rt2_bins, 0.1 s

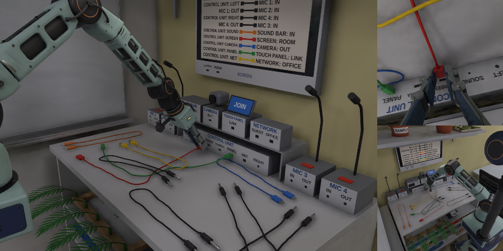R 736 155 863, 58 0 -81, 0 100 0, 19. Base. Camera -4 -707 1309, 59 74 -32, 78 -62 0

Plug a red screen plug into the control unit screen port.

0 130 128 128 128 128 128 254 128 128 128
